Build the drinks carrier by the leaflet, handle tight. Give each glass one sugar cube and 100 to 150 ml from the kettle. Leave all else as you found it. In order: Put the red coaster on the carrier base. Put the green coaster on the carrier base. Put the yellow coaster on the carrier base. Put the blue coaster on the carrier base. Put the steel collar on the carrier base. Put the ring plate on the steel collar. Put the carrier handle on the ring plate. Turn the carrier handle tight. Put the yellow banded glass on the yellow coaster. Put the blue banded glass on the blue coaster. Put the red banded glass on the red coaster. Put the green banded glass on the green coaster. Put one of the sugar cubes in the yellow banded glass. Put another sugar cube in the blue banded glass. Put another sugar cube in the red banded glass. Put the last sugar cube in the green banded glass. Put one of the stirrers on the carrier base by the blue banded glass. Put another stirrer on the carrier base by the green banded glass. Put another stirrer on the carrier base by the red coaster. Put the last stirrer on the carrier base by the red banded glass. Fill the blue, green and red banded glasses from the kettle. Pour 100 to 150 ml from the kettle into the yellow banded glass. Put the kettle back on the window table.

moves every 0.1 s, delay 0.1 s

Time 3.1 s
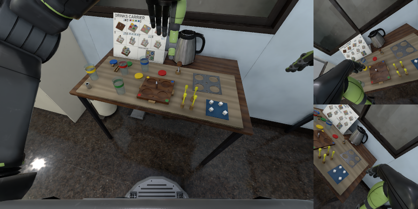C552 R602559315500600500499500600096t515488623i521606624m504606625r487607622l472604602e625522219 L507539329500600500501500400096t515512623i521394624m504394625r487393622l472396602e438524307 E500552

R498490499e501486499 L499491499e500488502
hold
hold
R499499499
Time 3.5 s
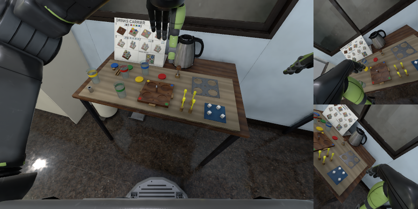C552 R602562315500600500499500600096t515488623i521606624m504606625r487607622l472604602e626522219 L507542329500600500501500400096t515512623i521394624m504394625r487393622l472396602e437526307 E500552

hold
hold
B502501499
B509505494
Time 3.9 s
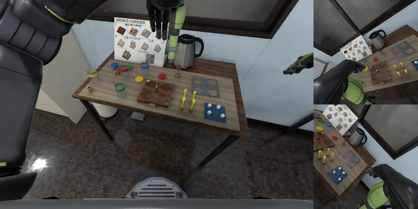C552 R602561315500600500498500600096t515488623i521606624m504606625r487607622l472604602e625522219 L507541329500600500501500400096t515512623i521394624m504394625r487393622l472396602e437526307 E500552

B520512487
B530518480
B539522474
B547526470
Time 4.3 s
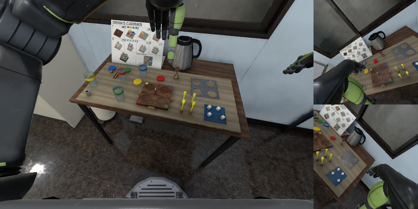C552 R602561315499600500499500600096t515488623i521606624m504606625r487607622l472604602e624522221 L507541330500600501501501400096t515512623i521394624m504394625r487393622l472396602e436526309 E500552

B553529466
B555531464
L500499500 B555531464
B553529465
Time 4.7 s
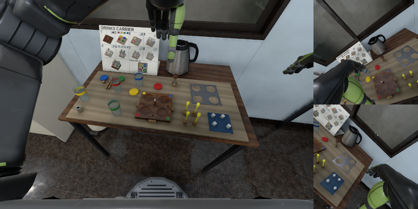C552 R602561315500600500498500600096t515488623i521606624m504606625r487607622l472604602e626522219 L507541329500600500501500400096t515512623i521394624m504394625r487393622l472396602e437526307 E500552

B549527468
B543524472
B535520477
B525514483
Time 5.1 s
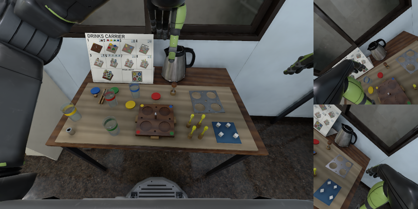C552 R603561315500600500499500600096t515488623i521606624m504606625r487607622l472604602e626522218 L508541329500600500501500400096t515512623i521394624m504394625r487393622l472396602e438525306 E500552

B514508490
hold
hold
hold
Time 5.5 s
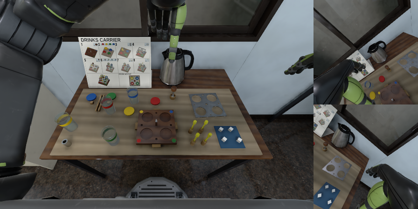C552 R603561314500600500499500600096t515488623i521606624m504606625r487607622l472604602e626522216 L508541328500600500501500400096t515512623i521394624m504394625r487393622l472396602e438525306 E500552

hold
hold
hold
hold
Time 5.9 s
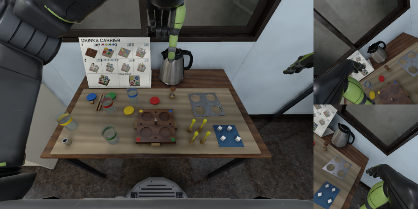C552 R602561315500600500499500600096t515488623i521606624m504606625r487607622l472604602e625522219 L507541329500600500502500400096t515512623i521394624m504394625r487393622l472396602e437525307 E500552

hold
hold
hold
hold
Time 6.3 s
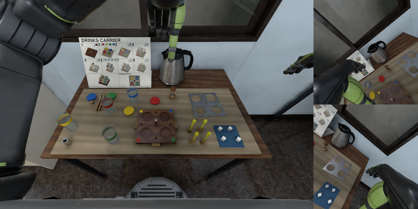C552 R602561315500600500498500600096t515488623i521606624m504606625r487607622l472604602e626522219 L507541329500600500501500400096t515512623i521394624m504394625r487393622l472396602e437525307 E500552

Li501500500r500505501
Lm501500500r500528499l501515506
Li502500500m502500500r501560478l505546502
Lr502558452l507563477
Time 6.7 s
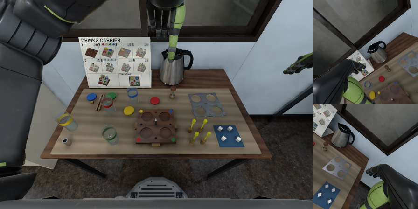C552 R602561315500600500499500600096t515488623i521606624m504606625r487607622l472604602e626522219 L507541329500600500501500400096t515512623i522395624m504394625r487403623l472399604e437525307 E500552

Lr504533448l506546454
Lr502507467l504518458
Ll500500480
Lr500500498l501500497
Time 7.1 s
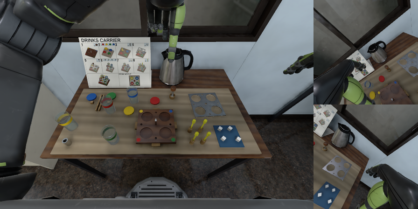C552 R602561315500600500499500600096t515488623i521606624m504606625r487607622l472604602e625522219 L507541329500600500501500400096t515512623i523394624m506394625r490460569l479462566e437525307 E500552

Lr500500499l500500498
Ri501500500r500495501
Rm501500500r500472499l501485506 Ll500499497
Ri502500500m502500500r501440477l505454502
Rr502442452l507437477
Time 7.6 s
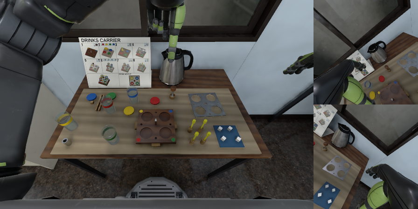C552 R602561315500600500499500600096t515488623i522605624m504606625r487597623l472601604e626522219 L507541329500600500501500400096t515512623i523394624m506394625r490460566l478461560e437525307 E500552

Rr505467448l506454454
Rr502493468l504483460
Rr500500489l500499479
Rr500500497l501500496
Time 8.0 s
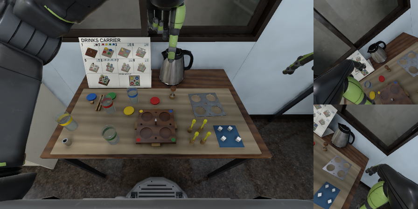C552 R602561315500600500499500600096t515488623i523606624m506606625r490540569l478538567e626522219 L507541329500600500501500400096t515512623i523394624m506394625r490460566l479461560e437525307 E500552

Rl501500496
R499502501500500501500l501500498
R499507504501500504500e505511503
R499512508501501507500l500500499e509521507
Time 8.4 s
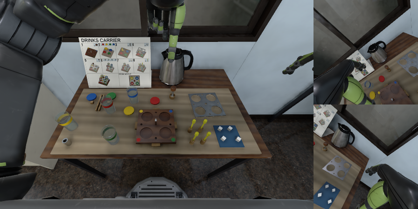C552 R602562315499600500499500600096t515488623i523606624m506606625r490540566l479539560e626523219 L507541329500600500501500400096t515512623i523394624m506394625r490460566l479461560e437525307 E500552

R497518512501501509500e511528511
R493524516501500510500e512534515
R486528521502498511500e511538522
R477530526501497512500e509538529
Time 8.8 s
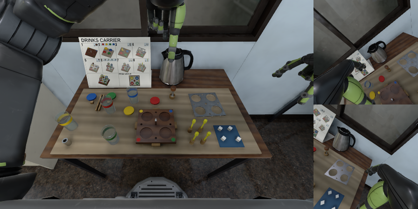C552 R600570321486599501499499600096t515488623i523606624m506606625r490540566l479539559e630534224 L507541329500600500501500400096t515512623i523394624m506394625r490460566l479461560e437525307 E500552

R469530528500495511500e506536535
R461529529500494509500e501534540
R454527529500493507500e497530543 Le501500500
R450523527500491505500e494523544
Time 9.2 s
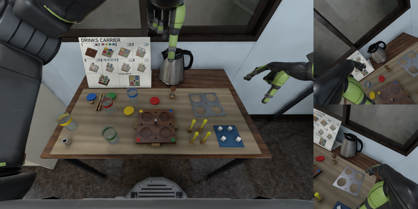C552 R587583333470595500492498600096t515488623i523606624m506606625r490540566l479539559e632551239 L507541329500600500501500400096t515512623i523394624m506394625r490460566l479461560e437525307 E500552

R451516523501491503500e491515542
R454514517500492502500e490512536
R461510513501493500500e489507532
R469507510501494499500e491502525
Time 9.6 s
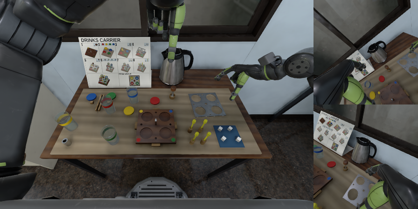C552 R566592343465593495479498598096t515488623i523606624m506606625r490540566l479539559e629559258 L507541329500600500501500400096t515512623i523394624m506394625r490460566l479461560e437525307 E500552

R479503505501496500500
R489501501500498500500
hold
hold
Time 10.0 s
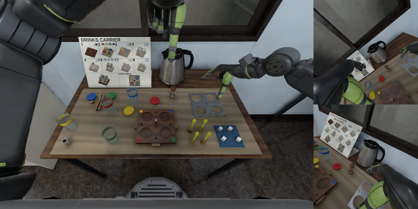C552 R556594346466594493472497596096t515488623i523606624m506606625r490540566l479539559e626559265 L507541329500600500501500400096t515512623i523394624m506394625r490460566l479461560e438525307 E500552

hold
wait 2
R499498499
R498497499
hold
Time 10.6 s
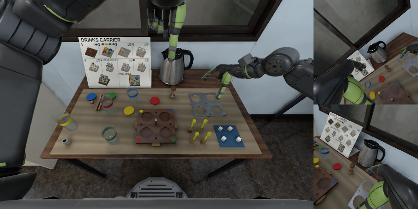C552 R556594346466594493473498596096t515488623i523606624m506606625r490540566l479539559e626560265 L507541329500600500501500400096t515512623i523394624m506394625r490460566l479461560e438525307 E500552

hold
hold
R495501500501499499500t500501500m500499500
R489504502501498498500t500505501i500492501m500494500
R480509505501496497500t500512501i500485501m500488500
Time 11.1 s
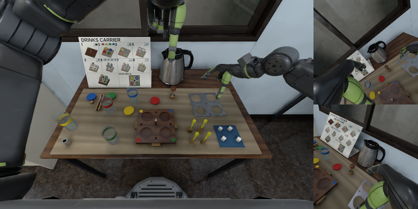C552 R555594346466594493472497596096t515488623i523606624m506606625r490540566l479539559e625560266 L507541329500600500501500400096t515512623i523394624m506394625r490460566l479461560e438525307 E500552

R472513509502494496500t500515501i501486500m500488500
R464518512503492495500t500512500i501496500m500488500
R457521514503490494500t500504500i500497500m500495500
R454522515504489493500t500502500m501500500
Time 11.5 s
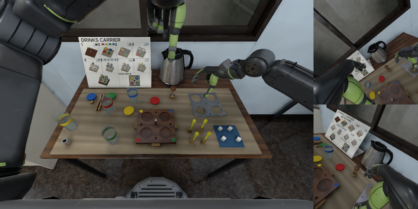C552 R544600350472596493463496593073t515503624i524590625m506592625r490540566l479539559e619563276 L507541329500600500501500400096t515512623i523394624m506394625r490460566l479461560e438525307 E500552

R453523515504489493500m501498500
R452524515504489493500i500499500m500498500e465509533
R453524515504490493500
R453523515505490493500
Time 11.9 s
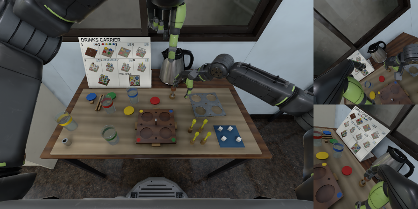C552 R524611357483598494448497585069t515505624i523589625m507589625r490540566l479539559e605569291 L507541329500600500501500400096t515512623i523394624m506394625r490460566l479461560e438525307 E500552

R453524514504489493500
R457523514504490494500
R462523512504491494500
R470521509503493495500
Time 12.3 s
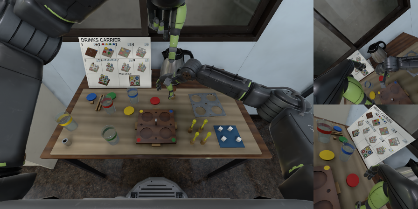C552 R505622363494600497434498576069t515505624i524589625m506589625r490540566l479539559e586573302 L508541329500600500501500400096t515512623i523394624m506394625r490460566l479461560e438525306 E500552

R478516506502495497500
R488511504
R495507501501499500500
hold
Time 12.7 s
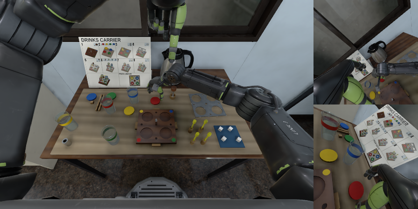C552 R496630367500600500429500570069t515505624i524589625m506589625r490540566l479539559e575576306 L508541329500600500501500400096t515512623i523394624m506394625r490460566l479461560e439525306 E500552

R500500499501500500500
hold
hold
hold
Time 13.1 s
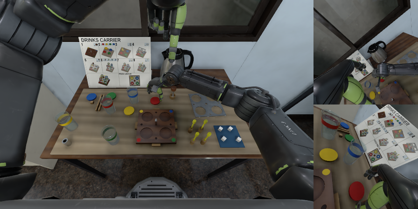C552 R495631367500600501428499570069t515505624i524589625m506589625r490540566l479539559e574577306 L508541329500600500501500400096t515512623i523394624m506394625r490460566l479461560e438525306 E500552

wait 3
R500499499
hold
hold
R500501499
R500505499
R499509500
R498513500
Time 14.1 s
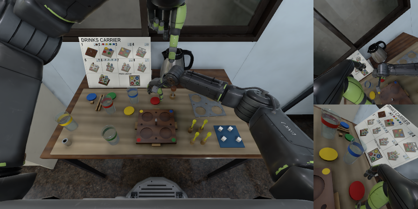C552 R495633367500600501428499570069t515505624i524589625m506589625r490540566l479539559e574577305 L508541329500600500501500400096t515512623i523394624m506394625r490460566l479461560e438525307 E500552

R499514499e495504500
R499514499
R499511499
R500509498
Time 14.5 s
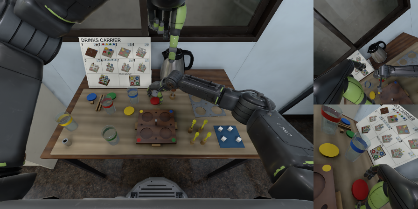C552 R495639367500600501428499570069t515505624i524589625m506589625r490540566l479539559e573580305 L508541329500600500501500400096t515512623i523394624m506394625r490460566l479461560e438525307 E500552

R500505499
hold
R500501499
Rt500506500i500494500m500494500
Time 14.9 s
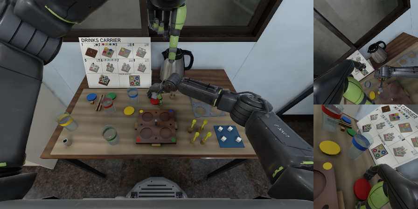C552 R495642368500600501428499570069t515505624i524589625m506588625r490540566l479539559e572581305 L508541329500600500501500400096t515512623i523394624m506394625r490460566l479461560e438525307 E500552

Rt500501500i500499500m500499500
Rt500507500i500497500m500496500r500500499
Rt501514500i500495500m500494500r500500497l501500497
Rt501517499i500493500m500493499
Rt501516499i500493500m500493499r500500497
Rt501514498i500492499m500493499r500500497l501500497
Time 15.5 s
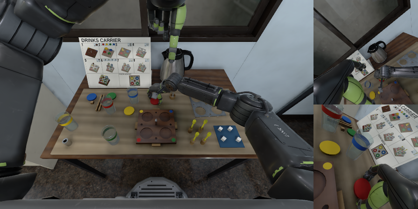C552 R495642368500600501428499570053t515513624i524581625m506581625r490540564l479539557e572581305 L508541329500600500501500400096t515512623i523394624m506394625r490460566l479461560e438525307 E500552

Ri499491499m500492499r500500497
Rt500514498r500500497
Rr500500497l500500498 L499500499t500499500m500501500
R500498499 L496502501
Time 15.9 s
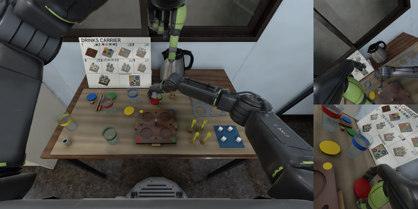C552 R495642368500600500428500570050t515514624i524580625m506579625r491540560l480539554e572581305 L508541329500600500501500400096t515512623i523394624m506394625r490460566l479461560e438525307 E500552

R500495498 L493506503500499500500t500495501i500508501m500506500e491500499
R499488497t501515498r500501498l500501499 L487512506500497500500t500485501i500515501m500512500e481495496
R498481494 L481518509500496500500t500485501i501514501m500512500e474494494
R497476486500498500500 L475525512500496500500t500489500i501504500m500511500e468495492
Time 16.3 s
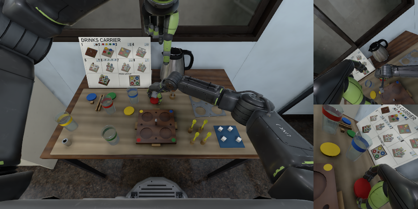C552 R495639367500600501428499570050t515514624i524580625m506579625r491540558l479539552e573580305 L503546331500600500504500400082t515502625i523406626m506403625r490460566l479461560e434525306 E500552

R496476477500497500500r499501499l500501499 L471530516500495500500i500503500m500505500e465494489
R494477468500496500500 L468533518500494500500t500497500i500501500m500501500e467501491
R492478460500494500500 L467534518500493500500t500493500i500504500m500502500r500500499l500500499e470513495
R491480454500493499500r500502499l500501499 L467535519500493500500t500501500i500502500r500501500l501500500e474521498
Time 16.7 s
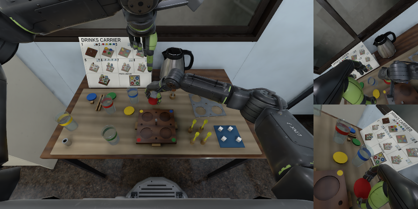C552 R493628355499600501425499566050t515514624i524580625m506579625r490541557l478541551e578577304 L491560339500600500512500401069t515494624i524410626m506410625r490460566l479461560e420523302 E500552

R491482451499493499500 L467534519500494500500t500502500i500501500e475523497
R491481450499493500500 L467534519500494500500r500500501l500500501e476522496
R490482449499493500500 L467535518501494500500e478522495
R490484451500493500500 L467535518501494500500e479523494
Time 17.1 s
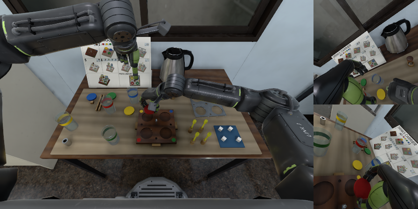C552 R489621334500600501418499558050t515514624i524580625m506579625r490543556l478542551e584575303 L476575348500600499522499402067t515494624i524412626m506412625r490460566l479461560e409532300 E500552

R491488455499494500500 L467535519500494500500e483526495
R493494464499495500500 L467534519500493500500
R495502472499496500500 L467534519500493500500
R497512482499497500500 L467535519501494500500
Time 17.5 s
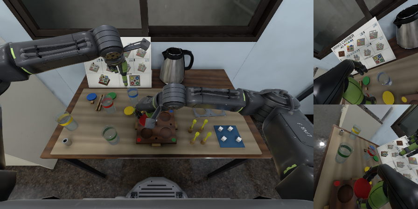C552 R486617317500600501414499550050t515514624i524580625m506579625r490543556l478542551e584574303 L461591356500600499531499405068t515494624i524412626m506412625r490460567l478461560e401543298 E500552

R499519491 L468535519501494500500
R500524496 L468534518501494500500
R501525498 L468533518500494501500
R501522499e500509496 L467534519500493501500e497513497
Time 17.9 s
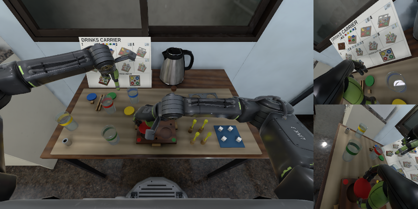C552 R485626313500600500413500549050t515514624i524580625m506579625r490543556l478542551e584579302 L446607365500600500540499408068t515494624i524412626m506412625r490460567l478461560e395551294 E500552

R501518499 L469534519501494500500e498512498
R501511499 L471533517501494500500
R501506499 L475530514501495500500
R501502499 L481525511501496500500
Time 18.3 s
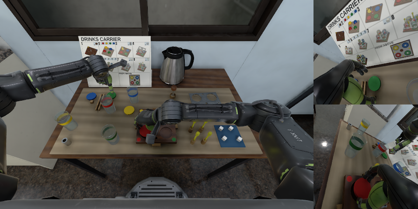C552 R486632313500600500413500549050t515514624i524580625m506579625r490543556l478542551e584582300 L433621373500600499548499412068t515494624i524412626m506412625r490460567l478461560e395556293 E500552

L487520507
Rt502515498 L493513504
L497507501500499500500
L500502500
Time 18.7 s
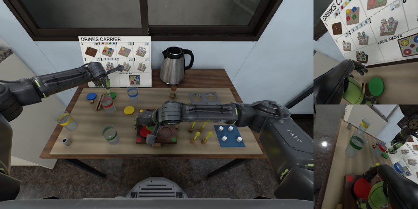C552 R486633313500600500413500549050t515514624i524580625m506579625r490543556l478542551e584583300 L427630376500600500550499414068t515494624i524412626m506412625r490460567l479461560e395561293 E500552

hold
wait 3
R501499500 L501498498
L502497498
hold
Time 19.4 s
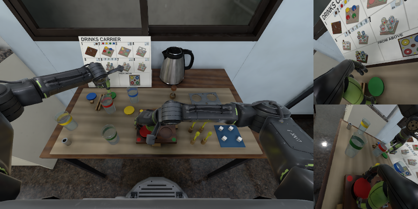C552 R486633313499600500413500549050t516514624i524580625m506579625r490543556l478542551e584583300 L427630376501600500551499414068t515494624i524412626m506412625r490460567l478461560e396562294 E500552

hold
hold
R502501499 L501501499
R502503499 L502505499
R502505499 L503510499
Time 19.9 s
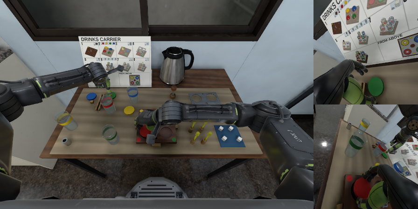C552 R486633313499600500413500549050t516514624i524580625m506579625r490543556l478542551e584583300 L428630376501600500551499414068t515494624i524412626m506412625r490460567l479461560e396562294 E500552

R502506499 L503514500
R502505499 L502515500
R501502499 L502514499
L502511499
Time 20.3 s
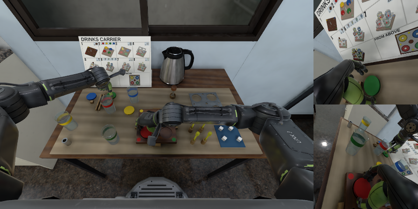C552 R486636313500600500413500549050t516514624i524580625m506579625r490543556l478542551e585584299 L428637376500600499551499414068t515494624i524412626m506412625r490460567l479461560e397565294 E500552

L501508499
L500505499
L500502499
R501499499501500500500
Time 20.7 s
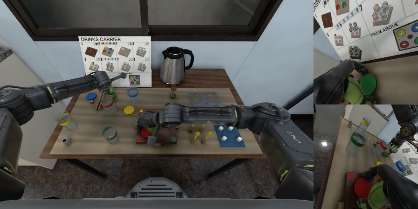C552 R486636313500600500413500549050t516514624i524580625m506579625r490543556l478542551e585585299 L429641376501600500551499414068t515494624i524412626m506412625r490460567l478461560e398567295 E500552

Lm501499500
hold
Rt500511499i500494500m500495499 Lt500494500i500505500m501506500
Rt500504500i500498500m500498500 Lt500489500i500511500m500511500
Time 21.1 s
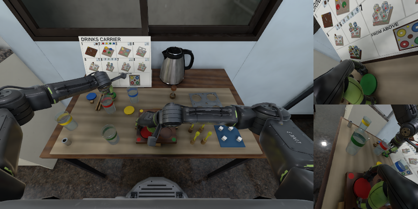C552 R486636313500600501413499549050t516514624i524580625m506579625r490543556l478542551e585585299 L429641376500600500551500414067t515494624i524412626m506412625r490460567l479461560e398567295 E500552

Rt500499500i500501500m500501500 L501500499500500500500t500494500i500506500m500507500
Rt500497500i500503500m500503500 Lt500496500i500502500m500502500r500500499l500500499
R500500499t500496500i500504500m500504500 Lt500491499i499503499m500503499r500500497l500500497
Lt501485498i499506499m500506499l501500497
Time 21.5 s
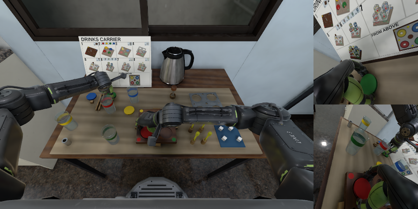C552 R486636313500600501413499549055t516512624i524582625m506582625r490543556l478542551e585585299 L429641377500600500551500414054t515487624i524418626m507419625r490460566l478461560e398568295 E500552

Ri500501500 Lt501487499r500500497
Lt501486499i500507500m500509499r500500497l501499498
Rt501498500 Li500508500r500500497l501500498
Lt501486498r500500497l500500498
Rt501498500 Lr500500497l500500498
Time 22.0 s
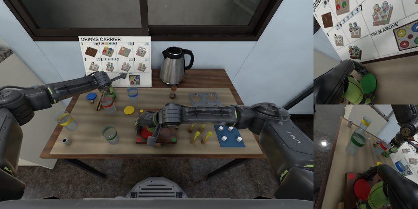C552 R486636313500600501413499549059t515510624i524584625m506584625r490543556l478542551e585585299 L429641377500600500551500414050t515485625i524419625m507419625r490460562l479460556e398568295 E500552

Rt500498500
Ri499500500 Lr500499497l500499498
R501499499
R501495499 L501497499
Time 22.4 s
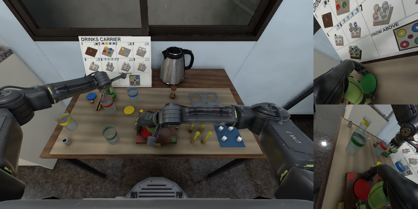C552 R486636313500600501413499549060t516509624i524584625m506584625r490543556l478542551e585585299 L429641377500600500551500414050t515485625i524420625m507420625r491460558l479460553e398568295 E500552

R501491499 L501493499t500486498r499499499l500499498
R503484500500501500500r500500503l500499503 L501485499
R507478500t500501500i501500500r500499504 L500477499
R515473500500503500500r500498507l501498506 L500471499r500499499e496485500
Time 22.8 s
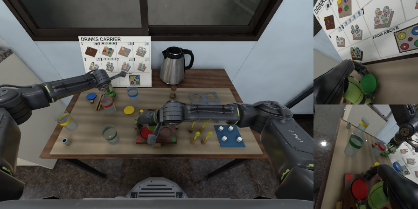C552 R487631313500600501413499550061t516508624i523584625m506584625r490542557l478541552e585583299 L429637376500600500551500414050t515485625i524420626m507420625r490459557l478458551e398566294 E500552

R523472501500506500500t499501500l501499503 L501467499e496483500
R532475503500509500500r500500504 L502465499e496485499
R540478504500510500500r500500502l500500502 L501464498e497484500
R545480504500511500500r500500502 L503465497500501500500
